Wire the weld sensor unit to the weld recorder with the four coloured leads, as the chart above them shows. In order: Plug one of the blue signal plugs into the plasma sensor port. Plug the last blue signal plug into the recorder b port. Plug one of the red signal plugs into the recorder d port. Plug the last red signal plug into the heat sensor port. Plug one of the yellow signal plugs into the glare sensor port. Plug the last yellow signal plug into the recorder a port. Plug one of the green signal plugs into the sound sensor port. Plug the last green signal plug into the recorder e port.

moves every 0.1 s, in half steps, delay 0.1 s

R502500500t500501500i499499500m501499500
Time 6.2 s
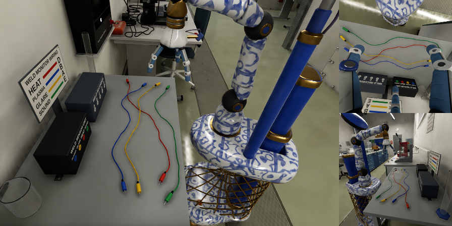C540 R509587418500600500470499405142t500418647i571541647m429541647e586550437

Ri496498501m504498501
Rt500520506i483490505m517490505
R504502499t500525507i483490505m517490505
Rt500525506i483490504m517490504
Rt500529501i483490502m517490502
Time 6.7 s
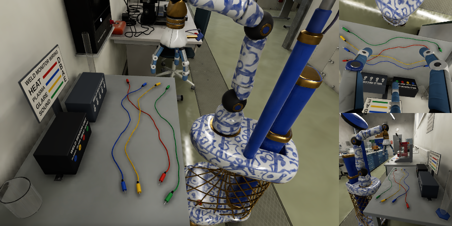C540 R509587418500600499470499405112t500438653i556532651m444532651e586550437

Rt500532497i483490501m517490501
Rt500532494i483490500m517490500
Rt500531490i483490498m517490498
Rt500529487i485492498m515492498
Rt500527484i488493497m512493497
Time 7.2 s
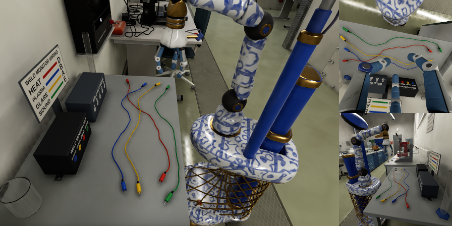C540 R509587418500600499470499405038t500489644i530517651m470517651e586550437

Rt500524481i491495497m509495497
Rt500521481i494497497m506497497
Rt500517483i496498497m504498497
Rt500514484
R504500499t500512482i499499499m501499499
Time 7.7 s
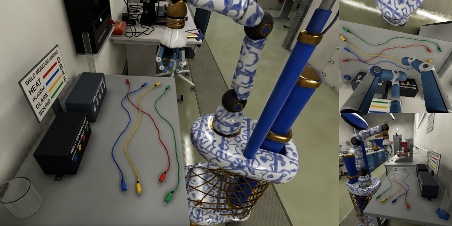C540 R509587418500600499470499405029t500521617i520512647m480512647e586550437

R506500499t500507489
Rt500503493
Rt500500496
hold
Rt500500496
Rt500500496 B501501500
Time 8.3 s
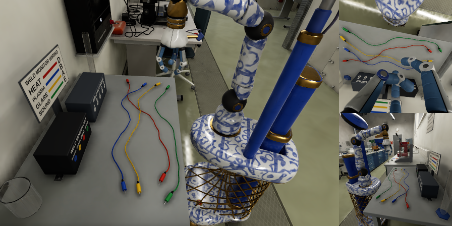C540 R510587418500600499470499405033t500528603i520511647m480511647e587550437

Rt500500496 B507505500
B517512500
B524518500
Rt500500501 B523517500
B516511500
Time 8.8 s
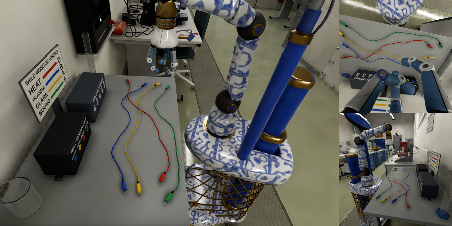C540 R499587415500600499470499405033t500528599i520511647m480511647e579550434

R512498500t500500502
hold
Rt500500502
hold
hold
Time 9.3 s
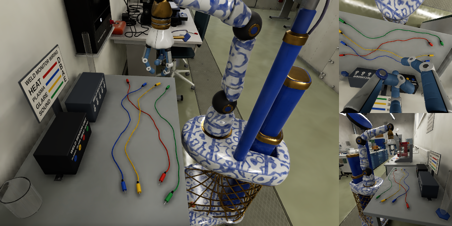C540 R498587414500600499470499405033t500528601i520511647m480511647e575550433

hold
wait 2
R501506494500498500500
R497514486498496500500
R489532465494490501500t500501500
R482552446490484502500
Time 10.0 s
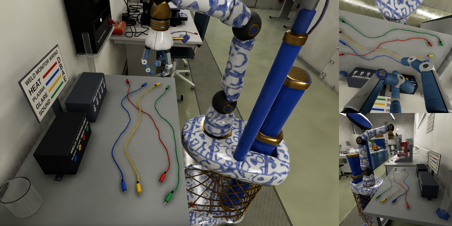C540 R496589412500600498472498404033t500528602i520511647m480511647e574550433

R477564433489480504500
R476568427487478505500
R475568423486478503500
R473570424486478503500
R473570424484478501500
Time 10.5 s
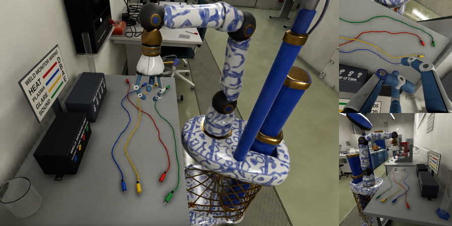C540 R489607393499599488492488401034t500529602i520511647m480511647e566551430

R474570426484478501500
R472570426486478501500
R472570424486478501500
R473570424484478501500
R473570424484478501500
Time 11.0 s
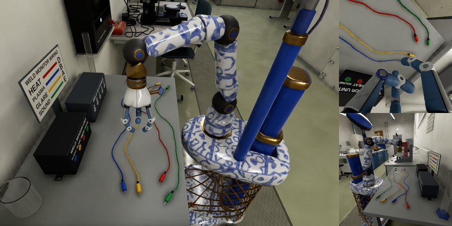C540 R482624374504597477510476403034t500529602i520511647m480511647e553554427

R471570422486478499500
R472570424486480499500
R473568430486480499500
R478558437487482498500
R486540458492488500500
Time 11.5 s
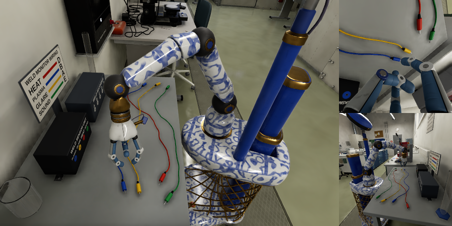C540 R473644351513593465530463412034t500529602i520511647m480511647e530566418

R492520479
R499506492498498500500
R502502498
hold
hold
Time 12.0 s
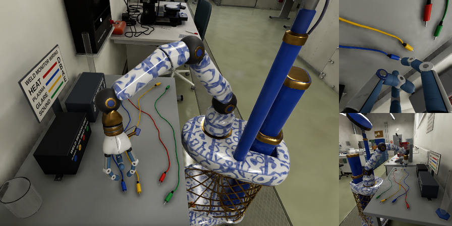C540 R471648347515592463533461414034t500529602i520511647m480511647e527569417

R502512498
R499524496498500500500
R499536494
R499542494498500500500
R501540496
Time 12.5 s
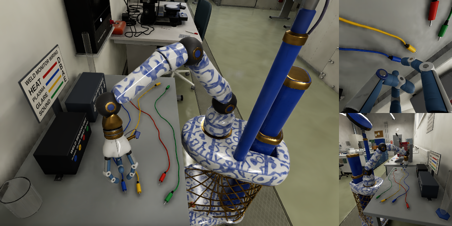C540 R471654346515592462534460415034t500529602i520511647m480511647e524571416

R504532497
R504520499
R502508500
R502504500
hold
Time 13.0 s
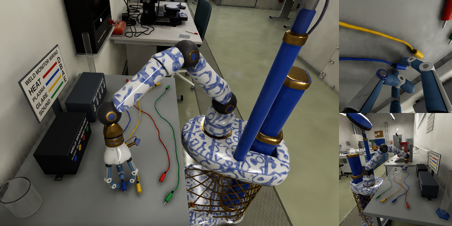C540 R470660345515591462534459415034t500529602i520511647m480511647e523572416

hold
hold
Ri492495500m508495500
Ri492496500m508496500
Ri492495500m508496500
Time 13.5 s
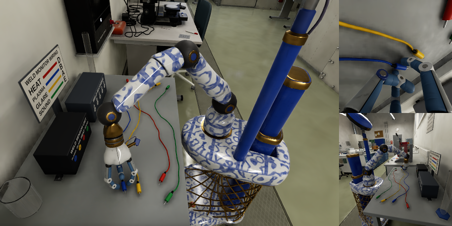C540 R470660345515591462534459415027t500529602i516509647m484509647e523572416

Ri492495500m508495500
Ri493495500m507495500
Ri491494499m508494499
Ri490494497m510494497
hold
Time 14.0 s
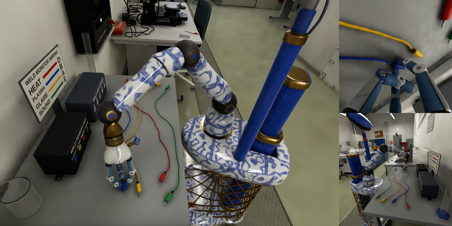C540 R471659345515591462534459415022t500529602i513507650m488506650e523572416

hold
hold
R502496502502508500500
R504484501500516500500
R506476501500518502500i491498496m509498496
R504474501500516502500i491499497m509500497
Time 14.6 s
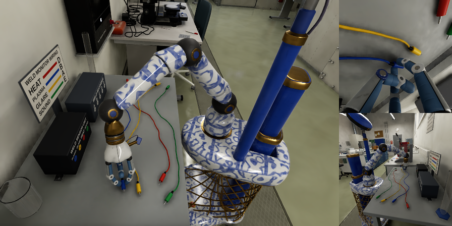C540 R471656345511591461526459412020t500529602i513503649m488503649e526569416

R502486500500510500500i491498497
R502496500
hold
hold
R502498502500504500500
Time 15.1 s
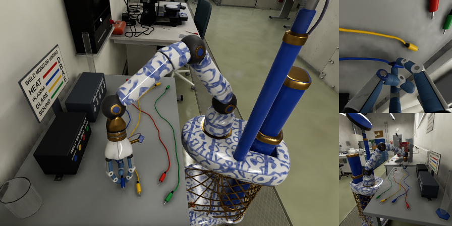C540 R471654345509591460522459411020t500529602i513503650m488504649e528568417

R501492504500508500500
R502480510500516500500
R501470516500528500500
R499464518500534500500
R497462519500536500500
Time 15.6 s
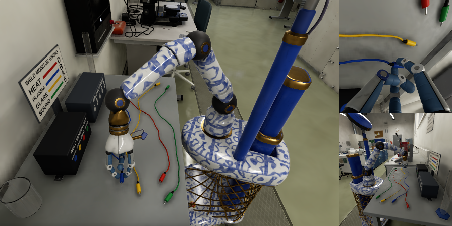C540 R470649348503591459506459409020t500529602i513503650m488504649e532565418

R495462519500538500500
R493466520502538500500
R490476522502538500500
R486488523500538500500
R482496526500538502500
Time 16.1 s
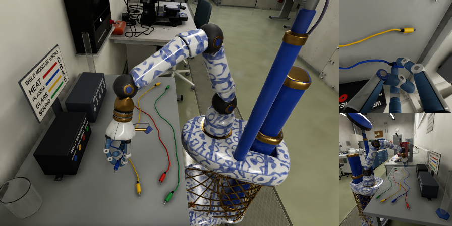C540 R466640355487591461470459414020t500529602i513503650m488504649e543559420

R480500526500538502500
R480502524500538500500
R478500522500538500500
R478500522500538502500
R477500521500538502500
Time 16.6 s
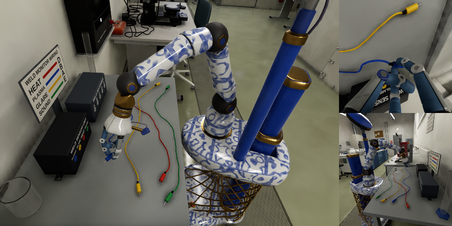C540 R459640362473591468441459431020t500529602i513503650m488504649e546557420

R477502519500538500500
R477504517500538500500
R479506506502538502500
R480510492502538502500
R480516479500538500500
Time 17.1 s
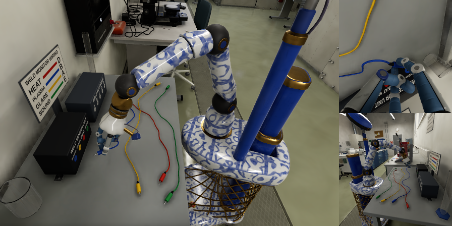C540 R452641364464591480420459456020t500529602i513503650m488504649e545559415

R481518473500538500500e476528448
R480520471500538502500
R480520469500538502500
R480520471500536502500
R483516475500532502500
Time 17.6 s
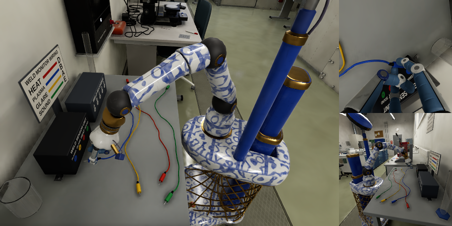C540 R446646358460591493410459484020t500529602i513503650m488504649e541564403

R491510483500520502500
R496506491500510502500
hold
hold
hold
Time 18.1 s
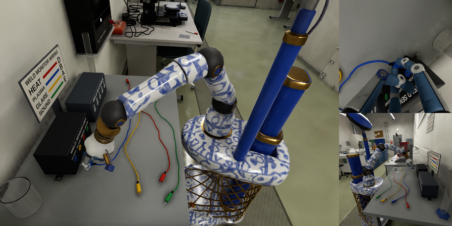C540 R444648355459591499409459497020t500529602i513503650m488504649e539569396

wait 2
R499500504498502500500
R496498509498506500500
R493496516500508498500
R491494518500510498500
R489496516500510500500
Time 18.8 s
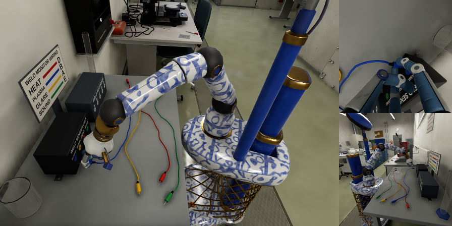C540 R442647357459591500409459501020t500529602i513503650m488504649e538570397

R490498510500506500500
R491500504
R490500502
R484500501
R480502500
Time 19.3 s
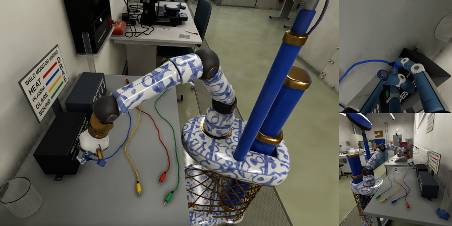C540 R438647359460591501409460505020t500529602i513503650m488504649e535572396

R482502499
R487500498
R492500500500502502500
hold
hold
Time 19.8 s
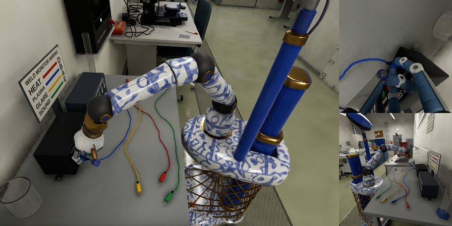C540 R435647359460592502409460505020t500529602i512498648m488499648e533574395

hold
Ri507504500m493504500
hold
Rt500499499m493504500
Rt500499498i506506500m493505500
Ri504508499m497506499
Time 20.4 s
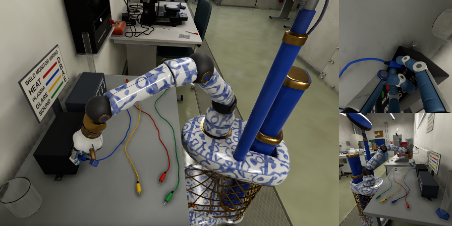C540 R434647359459591502409459505027t500528601i518501648m482503648e532574395

Ri502508499m499506499
Ri500506499m500505499
hold
Rt500500501i499504499
Rt500500502i500506500m500501500
Ri500507500
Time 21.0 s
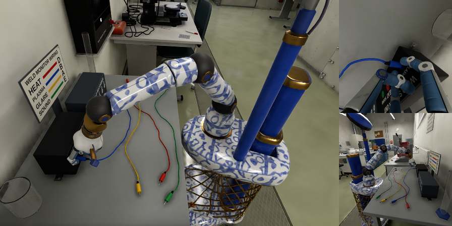C540 R434647359459591502409459505032t500528602i519510646m480511647e533574395

Ri501508501
R504502499500498500500i502508501
R514504499501494504500i503508502
R525508501500492508500
R533512500500490508500i503500502
R531510500500490508500i500495500
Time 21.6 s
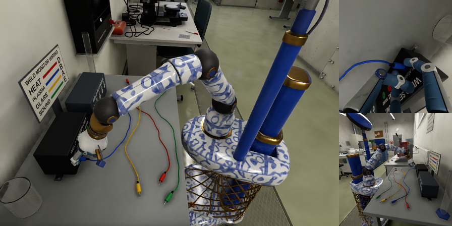C540 R437648359456590499410456501036t500528602i521518648m480511647e536571396

R520506500501494504500t500501500i498494499m500501500
hold
hold
Ri499499499
Ri492494499m508495499
Ri491494499m509495499
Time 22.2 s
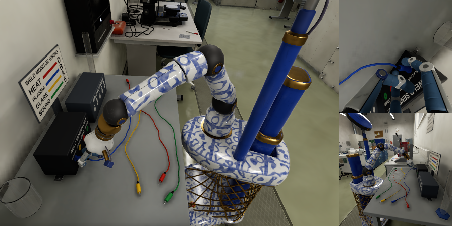C540 R440649359454589498411454497034t500529602i520512647m480511647e540568398

Ri491494499m509495499
Ri490494497m510494497
Ri490494496m511494496
Ri489494495m511494496
Ri488494495m512495495
